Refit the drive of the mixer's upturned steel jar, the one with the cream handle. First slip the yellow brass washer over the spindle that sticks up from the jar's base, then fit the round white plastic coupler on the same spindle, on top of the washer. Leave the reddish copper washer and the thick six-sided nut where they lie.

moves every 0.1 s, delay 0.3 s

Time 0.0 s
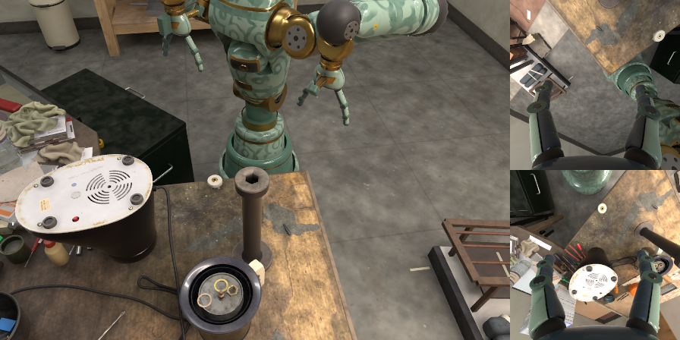C546 R463597421500600500580500440083t500451596i500549597e429566473 L531607392500600500420500560083t500550596i500451597e580577430

R500499502 L500499502
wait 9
L500499501
L501498498498500501500
L502497494495499503500e502507497
L503496489492498504500e504513495
L504494484489497506500e505517495
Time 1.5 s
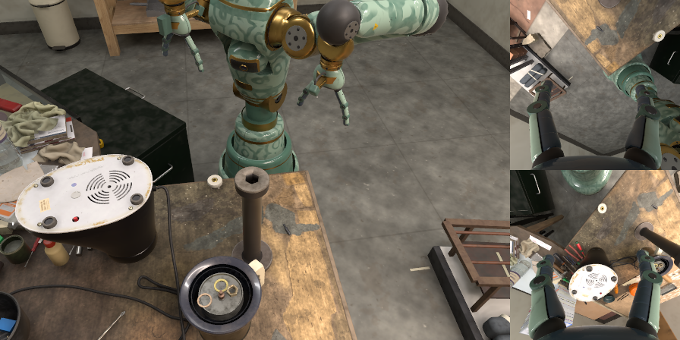C546 R463597421500600500580500440083t500451596i500549597e429566473 L531607392500600500420500560083t500550596i500451597e580577430

L505491479487495508500e505522493
L506489474484494509500e504527490
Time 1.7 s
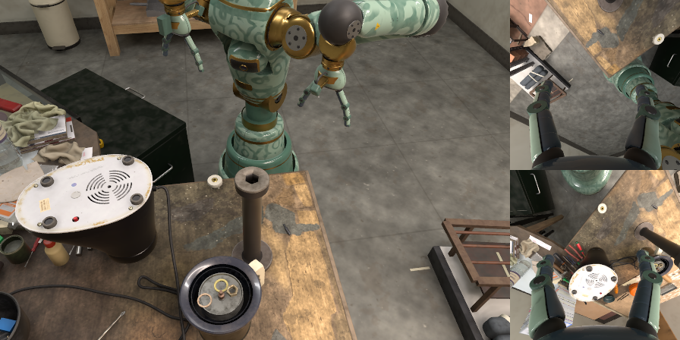C546 R463597421500600500580500440083t500451596i500549597e429566473 L531607390498600497420500559083t500550596i500451597e581578430

L507488470482492511500e502531488
L507486467481490513500e499534486
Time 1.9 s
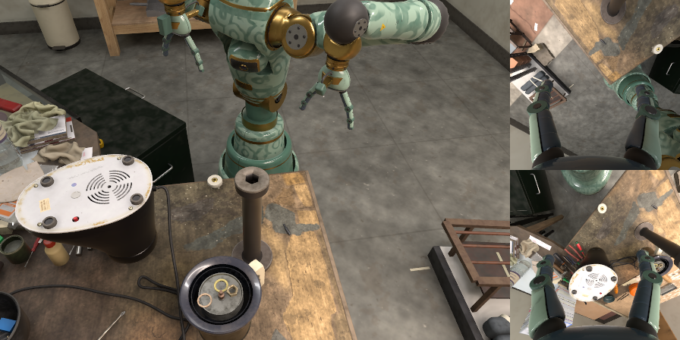C546 R463597421500600500580500440083t500451596i500549597e429566473 L532606386494599489418501558083t500550596i500451597e582582429

L508484465481488515500e494536482
L508483464481486516500e488538481
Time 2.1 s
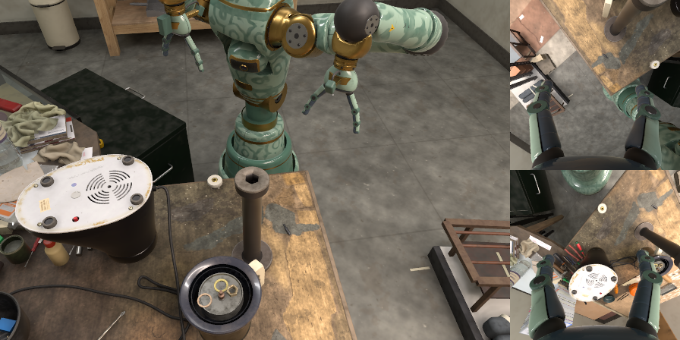C546 R463597421500600500580500440083t500450596i500549597e429566473 L533604380488597478416502554083t500550596i500451597e583588427

L508482463481485517500e481537476
L506481462482483518500e474536475
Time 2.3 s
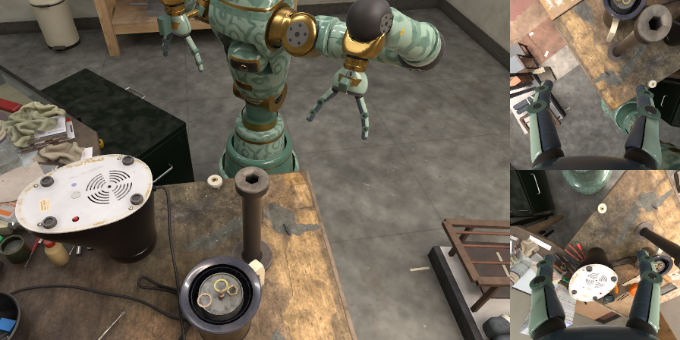C546 R463597421500600500580500440083t500450596i500549597e429566473 L535601373481591464412500547083t500550596i500451597e583595424

L503482463484482519500e466532473
L499482465487481520500e457527472
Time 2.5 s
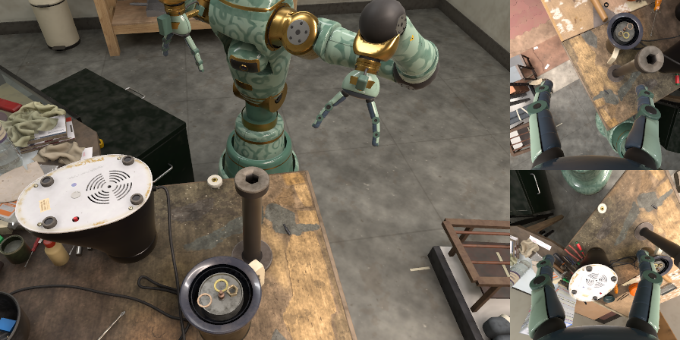C546 R463597421500600500580500440083t500450596i500549597e429566473 L536597364475582449408495538083t500550596i500451597e581603420

L494482467490482521500e448519471
L488482470493482520500e443511474
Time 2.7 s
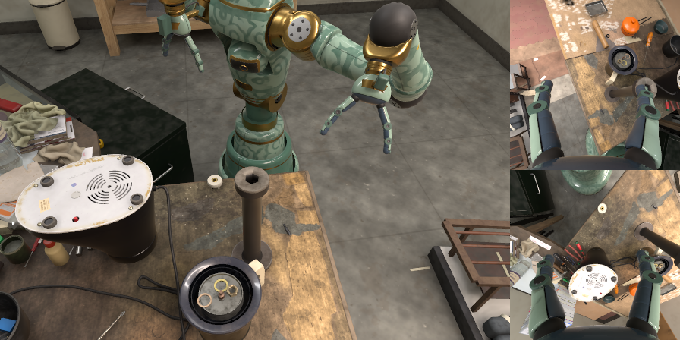C546 R463597421500600500580500440083t500450596i500549597e429566473 L538593355471571436405487528083t500550596i500451597e575611414

L482484473495483518500e439502477
L477487477498484514500e436498483
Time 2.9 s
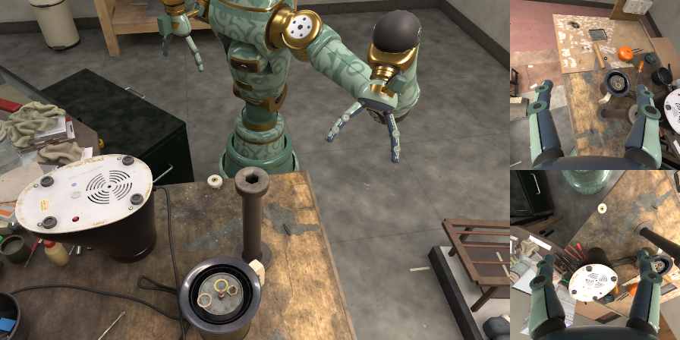C546 R463597421500600500580500440083t500450596i500549597e429566473 L538589347471560426405474517083t500550596i500451597e567617408

L473495480501484510500e435495489
L471505482504485506500e437494496
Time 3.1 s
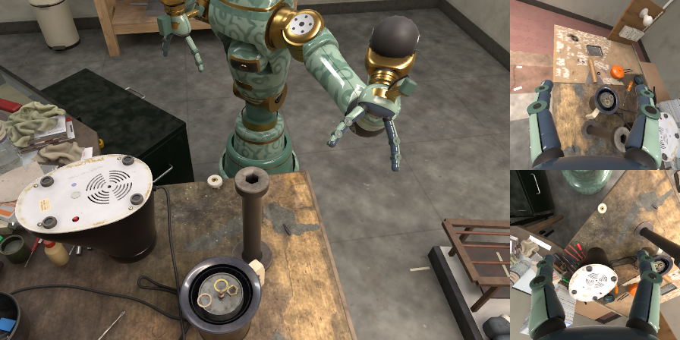C546 R463597421500600500580500440083t500450596i500549597e429566473 L535586340472552419409460506083t500550596i500451597e554619403

L469515485506487501500e441496502
L468523490508490496500e446497507
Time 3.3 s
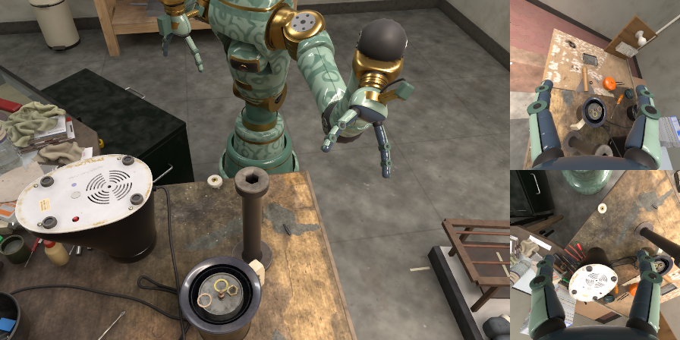C546 R463597421500600500580500440083t500450596i500549597e429566473 L531583334476547415414450497083t500550596i500451597e541619399

L466527495510492492500e450497511
L464528500511493489500e454497514
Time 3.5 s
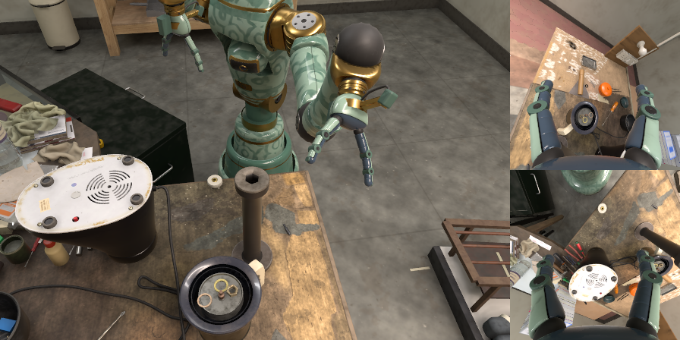C546 R463597421500600500580500440083t500450596i500549597e429566473 L524584330483549414417446486083t500550596i500451597e527617398

L463526505510496487500e458497516
L463523509509498486500e462496517
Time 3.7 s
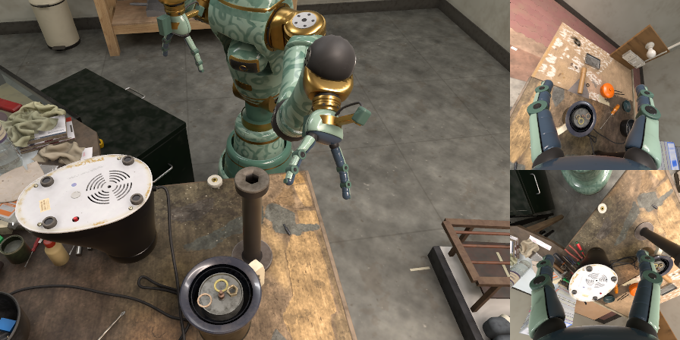C546 R463597421500600500580500440083t500450596i500549597e429566473 L517589327490554416418449476083t500550596i500451597e516617399

L465520512509499485500e467496518
L467516514508501485500e471494517
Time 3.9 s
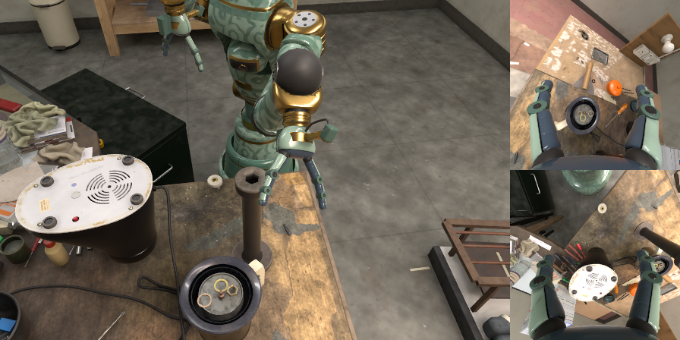C546 R463597421500600500580500440083t500450596i500549597e429566473 L510595327498561421415457468083t500550596i500451597e506616402

L470511514506502487500e476495517
L474509514505502488500e480496516
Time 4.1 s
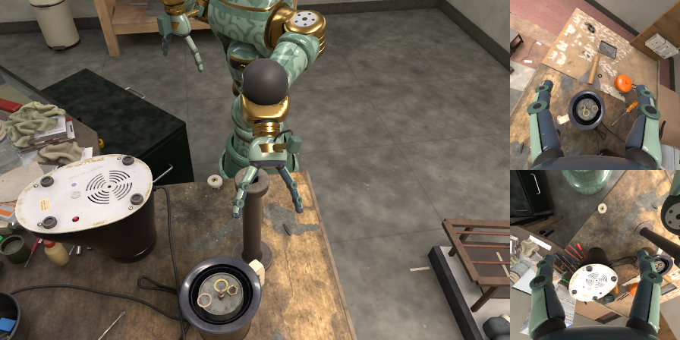C546 R463597421500600500580500440083t500450596i500549597e429566473 L502601328506566425412468465083t500550596i500451597e497616406

L479506513503502490500e485498512
L484504511502502492500e489498509
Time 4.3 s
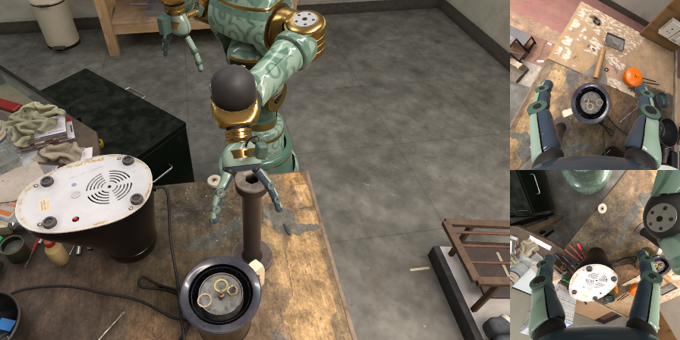C546 R463597421500600500580500440083t500450596i500549597e429566473 L495605331513570430409481464083t500550596i500451597e491615410

L488502508502502494500e493497506
L494500505e496496503
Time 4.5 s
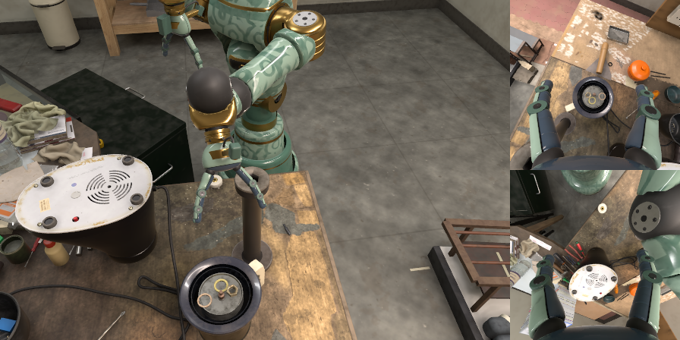C546 R463597421500600500580500440083t500450596i500549597e429566473 L489607334518571432407490465083t500550596i500451597e486614414

L498500503500500499500
hold
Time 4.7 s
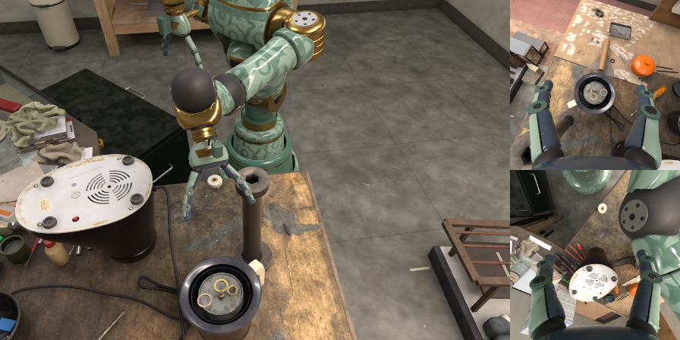C546 R463597421500600500580500440083t500450596i500549597e429566473 L485608336522571433406497466083t500550596i500451597e483614416

R500500501
hold
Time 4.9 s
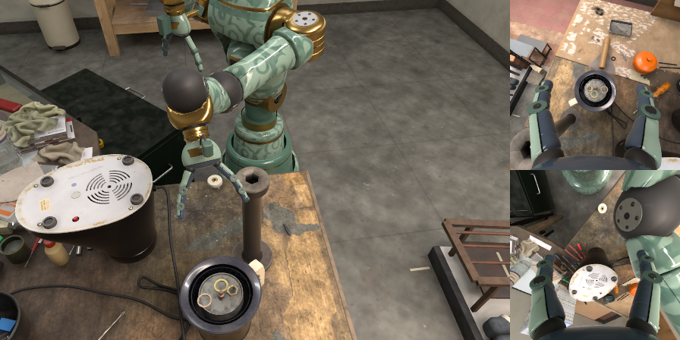C546 R463597421500600500580500440083t500450596i500549597e429566473 L483608337523571433406500467083t500550596i500451597e482613417

hold
hold
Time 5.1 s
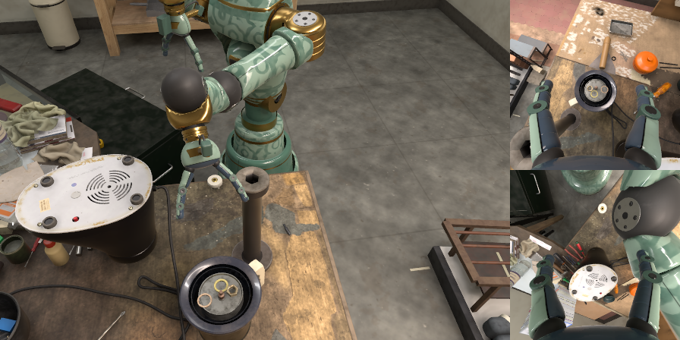C546 R463597421500600500580500440083t500450596i500549597e429566473 L483608337523571433406500467083t500550596i500451597e482613417

L501498502
L502498503
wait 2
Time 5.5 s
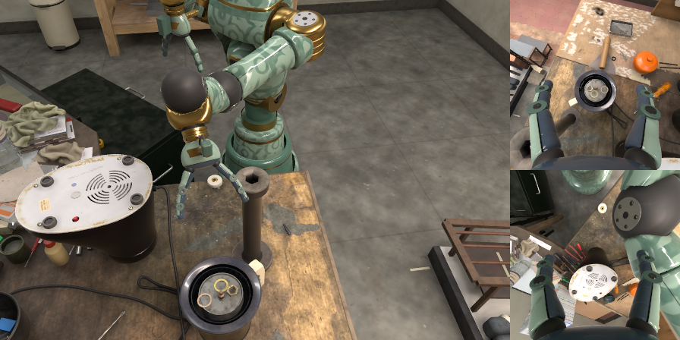C546 R463598421500600500580500440083t500450596i500549597e429566473 L483608337523571433406500467083t500550596i500451597e482613417

hold
L500513501t500492499i500511497
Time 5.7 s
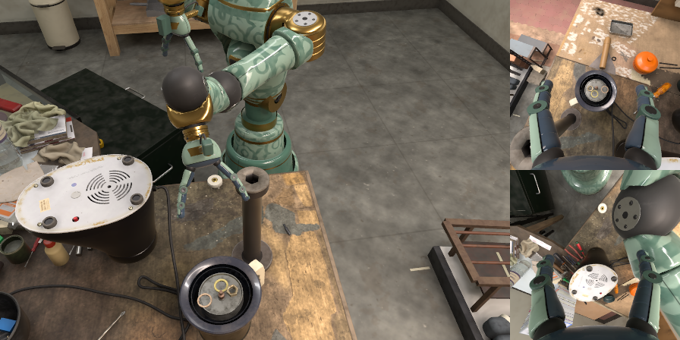C546 R463598421500600500580500440083t500450596i500549597e429566473 L484608337523571433406500467083t500550596i500451597e482613417

L499528500t500488496i500512496
L499540499t500488495i500511494
L499546499t500490492i500512490
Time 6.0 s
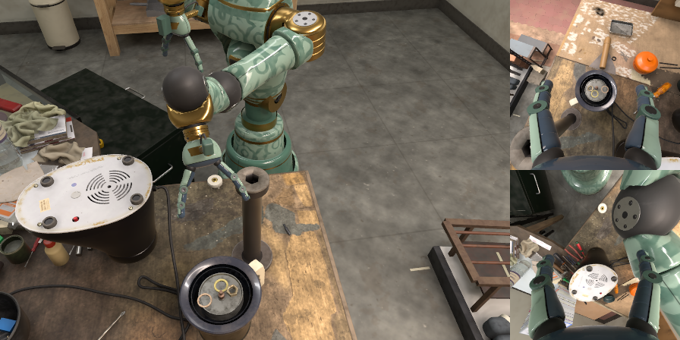C546 R463598421500600500580500440083t500450596i500549597e429566473 L484608337523571433406500467083t500550596i500451597e482613418

L499549499t500487491i500511491
L499548499t500489493i500510494
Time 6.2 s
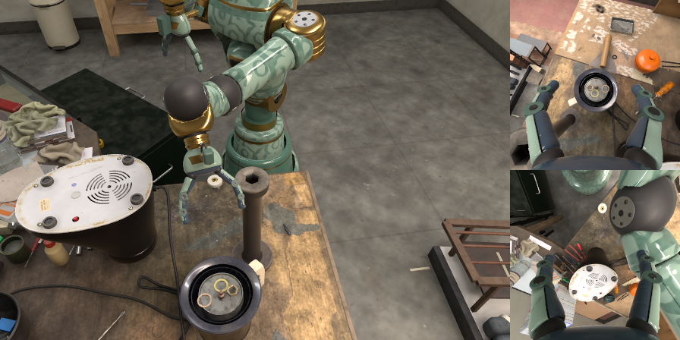C546 R463598421500600500580500440083t500450596i500549597e429566473 L483614337523571433406500467071t500542596i500460596e482617419

L499543500t500492496i500503497
L499535500i500503499
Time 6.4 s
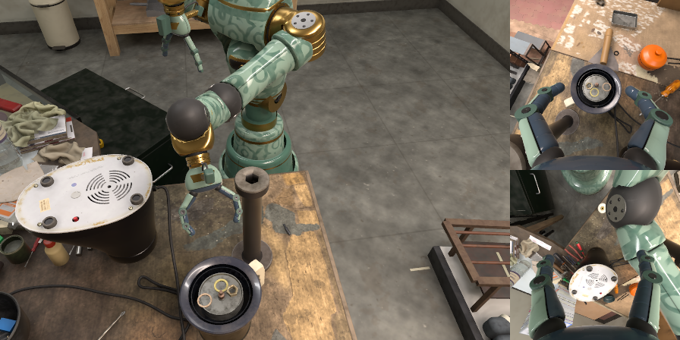C546 R463598421500600500580500440083t500450596i500549597e429566473 L483624336523571433406500467058t500535592i500466591e482624420

L499526500
L500519500i500502500
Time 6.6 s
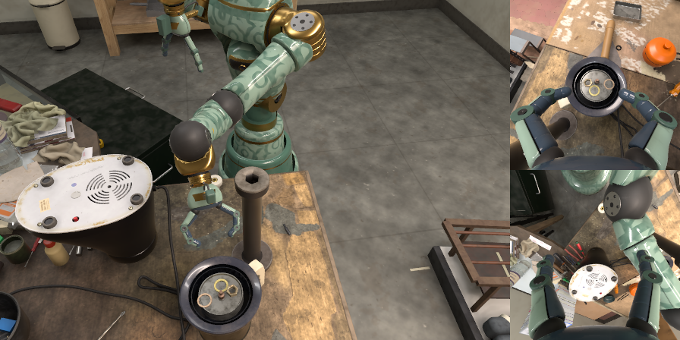C546 R463598421500600500580500440083t500450596i500549597e429566473 L483635336523571433406500467043t500527586i500474586e483629422

L500510501
hold
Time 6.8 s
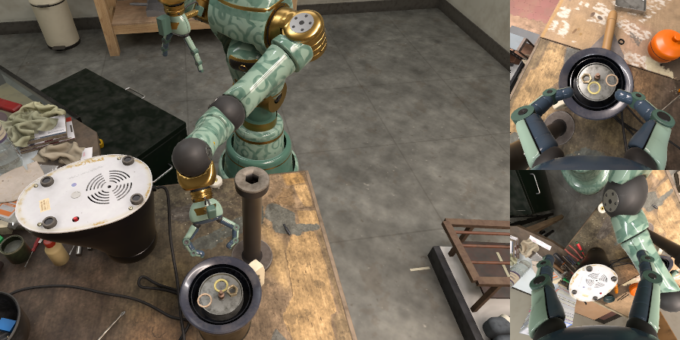C546 R463598421500600500580500440083t500450596i500549597e429566473 L482643335523571433406500467038t500524585i500475585e484633423

hold
hold
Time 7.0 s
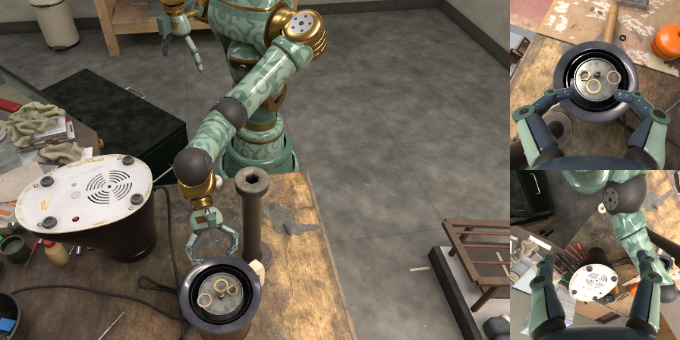C546 R463597421500600500580500440083t500450596i500549597e429566473 L482647335523571433406500467037t500524585i500476585e484635424

hold
hold
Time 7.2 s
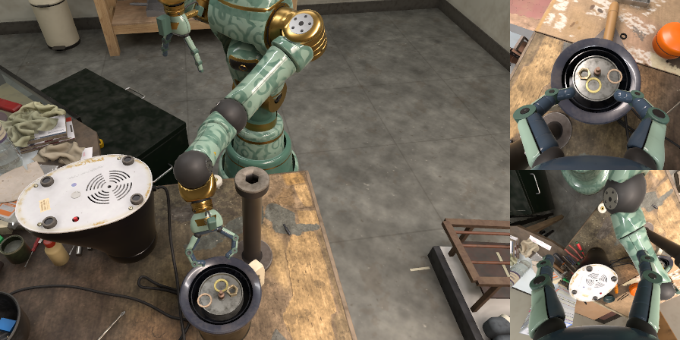C546 R463597421500600500580500440083t500450596i500549597e429566473 L482648335523571433406500467036t500523585i500477585e484636424

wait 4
L503506497
L505514492501501500500
L505518491
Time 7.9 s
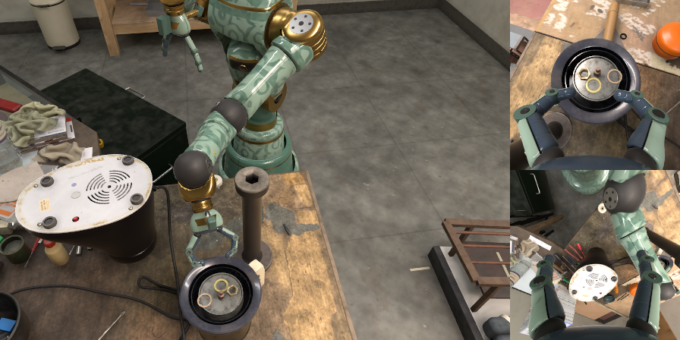C546 R463598421500600500580500440083t500450596i500549597e429566473 L482648335523571433406500467036t500523585i500477585e484635424

L504518493500500500500
L503517496
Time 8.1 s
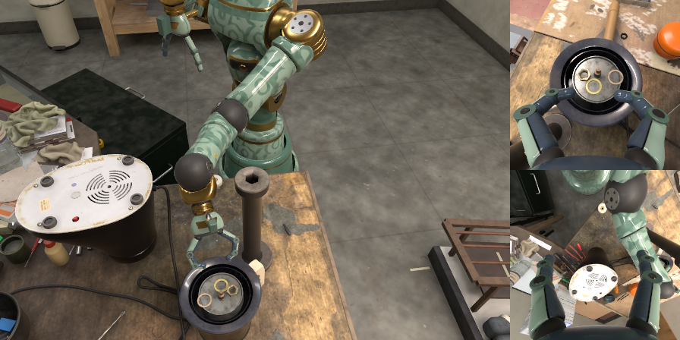C546 R463597421500600500580500440083t500450596i500549597e429566473 L483650334523571433406500467036t500523585i500477585e485636423

L501515499
L501512501
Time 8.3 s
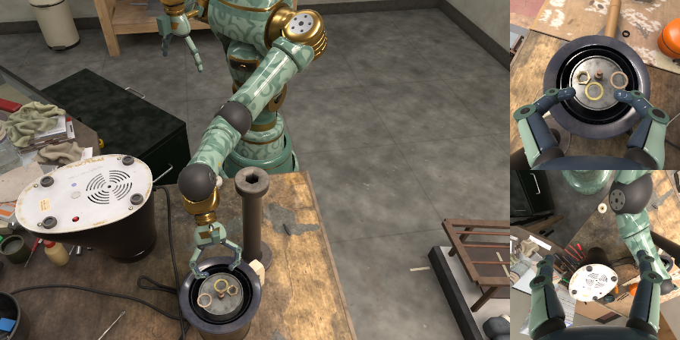C546 R463598421500600500580500440083t500450596i500549597e429566473 L483654332523571434405500468036t500523585i500477585e487636421

L501509501
L500506501
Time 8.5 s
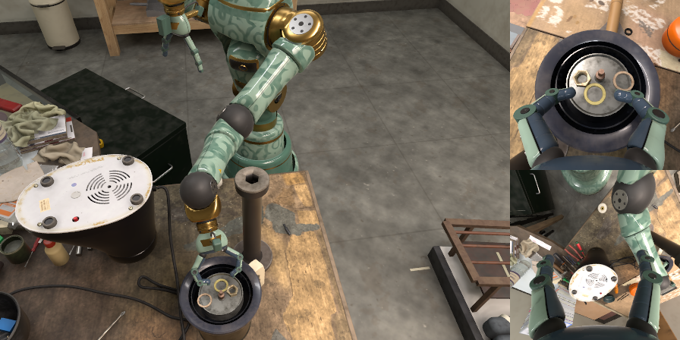C546 R463598421500600500580500440083t500450596i500549597e429566473 L484658331523571434405500467036t500523585i500477585e488637421

L500503502
hold
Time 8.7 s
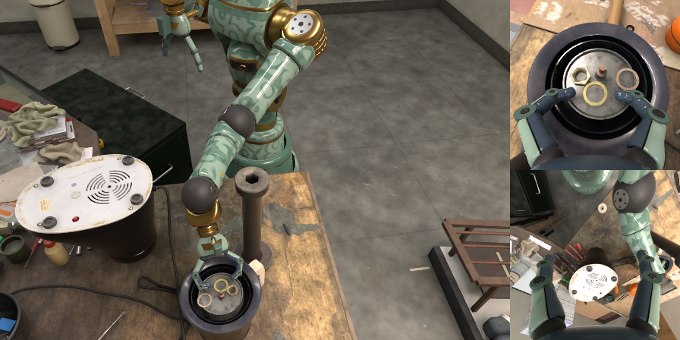C546 R463598421500600500580500440083t500450596i500549597e429566473 L484661331523571434405500467036t500523585i500477585e489638421

hold
hold
